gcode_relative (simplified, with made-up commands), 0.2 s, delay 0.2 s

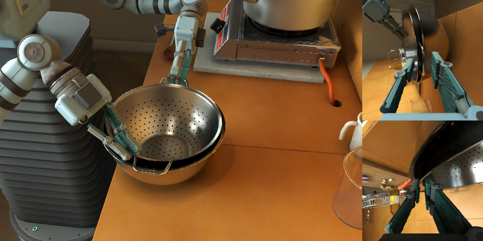R 447 -435 142, 68 -32 -65, 53 84 14, 8. L 509 -178 138, -10 -94 -34, 0 34 -94, 32. Camera 604 -880 638, -9 73 -68, 99 12 0

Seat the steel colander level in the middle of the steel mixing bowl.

T1 G91 G1 X0.0 Y0.0 Z0.0 A0.0 B0.0 C0.0 S0.0
T2 G91 G1 X-3.3 Y31.9 Z10.3
